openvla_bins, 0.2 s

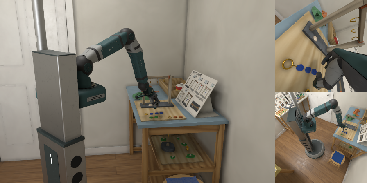R 144 116 1751, 40 90 16, 31 -30 90, 18, tips 17 24 106, 17 70 107, 6 43 74. Base. Camera 648, 0 -96 -27

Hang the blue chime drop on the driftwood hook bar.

128 140 130 124 125 130 47 128 128 128 128 128 128 128 128 128 128 128 128
